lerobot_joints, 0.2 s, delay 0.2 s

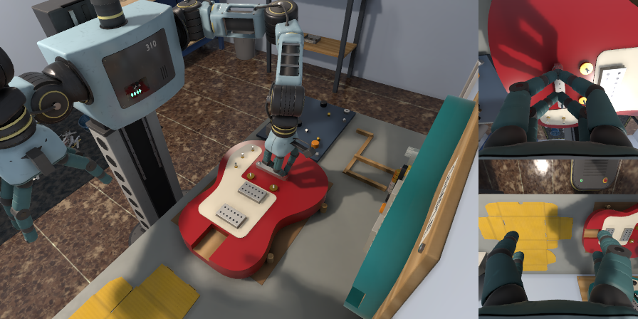R joints 0 109 28 113 -61 107 122, 354 -361 321, 0 0 -100, 0 100 0, 112, tips 19 -66 131, 19 66 131, -19 66 131, -19 -66 131. L joints 93 26 -101 87 -83 83 -37, 484 80 79, -7 1 -100, -13 -99 0, 2, tips 19 9 131, 19 -9 131, -19 -5 131, -19 5 131. Torso joints 675. Base. Camera 776 -415 684, -47 53 -71, 80 60 -7
{"right_j1.pos": 0.1, "right_j2.pos": 108.6, "right_j3.pos": 28.1, "right_j4.pos": 113.0, "right_j5.pos": -60.7, "right_j6.pos": 106.7, "right_j7.pos": 122.0, "right_grip.pos": 100, "right_thumb_x.pos": 18.6, "right_thumb_y.pos": -65.9, "right_thumb_z.pos": 131.1, "right_index_x.pos": 18.6, "right_index_y.pos": 65.8, "right_index_z.pos": 131.2, "right_middle_x.pos": -18.6, "right_middle_y.pos": 65.7, "right_middle_z.pos": 131.2, "right_ring_x.pos": -18.6, "right_ring_y.pos": -65.8, "right_ring_z.pos": 131.2, "left_j1.pos": 93.0, "left_j2.pos": 25.6, "left_j3.pos": -101.2, "left_j4.pos": 87.4, "left_j5.pos": -83.4, "left_j6.pos": 82.6, "left_j7.pos": -36.8, "left_grip.pos": 1, "left_thumb_x.pos": 19.0, "left_thumb_y.pos": 8.5, "left_thumb_z.pos": 131.5, "left_index_x.pos": 18.6, "left_index_y.pos": -9.2, "left_index_z.pos": 131.2, "left_middle_x.pos": -18.6, "left_middle_y.pos": -4.8, "left_middle_z.pos": 130.7, "left_ring_x.pos": -18.6, "left_ring_y.pos": 4.7, "left_ring_z.pos": 130.8, "t1.pos": 675.1, "forward.pos": 0.0, "left.pos": 0.0, "turn_left.pos": 0.0}

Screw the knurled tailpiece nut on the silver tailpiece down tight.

{"right_j1.pos": -0.1, "right_j2.pos": 108.8, "right_j3.pos": 28.2, "right_j4.pos": 112.8, "right_j5.pos": -60.6, "right_j6.pos": 106.6, "right_j7.pos": 122.0, "right_grip.pos": 100, "right_thumb_x.pos": 18.6, "right_thumb_y.pos": -65.8, "right_thumb_z.pos": 131.2, "right_index_x.pos": 18.6, "right_index_y.pos": 65.7, "right_index_z.pos": 131.2, "right_middle_x.pos": -18.6, "right_middle_y.pos": 65.7, "right_middle_z.pos": 131.2, "right_ring_x.pos": -18.6, "right_ring_y.pos": -65.7, "right_ring_z.pos": 131.2, "left_j1.pos": 92.3, "left_j2.pos": 25.4, "left_j3.pos": -101.1, "left_j4.pos": 86.9, "left_j5.pos": -87.8, "left_j6.pos": 84.7, "left_j7.pos": -97.6, "left_grip.pos": 0, "left_thumb_x.pos": 18.7, "left_thumb_y.pos": -18.7, "left_thumb_z.pos": 114.9, "left_index_x.pos": 18.6, "left_index_y.pos": 27.5, "left_index_z.pos": 104.5, "left_middle_x.pos": -18.6, "left_middle_y.pos": 30.0, "left_middle_z.pos": 103.4, "left_ring_x.pos": -18.6, "left_ring_y.pos": -30.1, "left_ring_z.pos": 103.4, "t1.pos": 674.8, "forward.pos": 0.2, "left.pos": 0.0, "turn_left.pos": 0.0}
